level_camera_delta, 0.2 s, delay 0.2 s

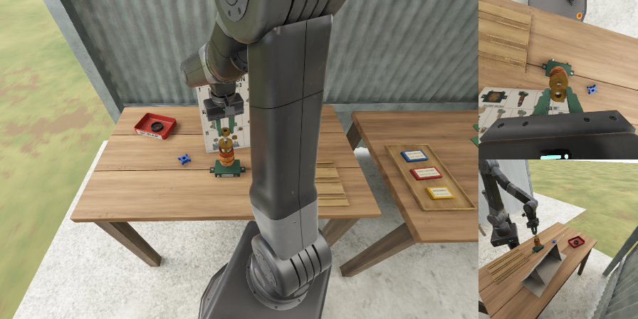R -46 501 526, 0 100 0, -94 0 -34, 30. Base. Head 26 51. Camera 1544, 0 78 63, 100 0 0

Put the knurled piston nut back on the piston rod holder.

R499503500500500500470 B500500500
